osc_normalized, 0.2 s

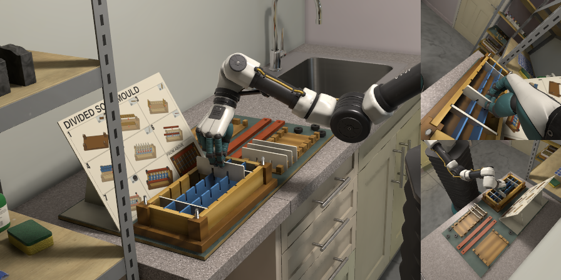R 570 -251 116, 3 5 -100, 35 93 6, 0, tips 15 40 124, 23 54 125, 7 53 125, -10 43 56, -22 42 51. Base. Camera 328 1241 815, 16 -91 -39, -99 -15 -6

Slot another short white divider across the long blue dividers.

[-0.002, 0.004, -0.093, 0.000, 0.000, 0.000, 1.00, 0.000, 0.000, 0.000, 0.000, 0.000, 0.000, 0.000, 0.000, 0.000, 0.000, 0.000, 0.000, 0.000, 0.000, 0.000, 0.000, 0.000, 0.000]
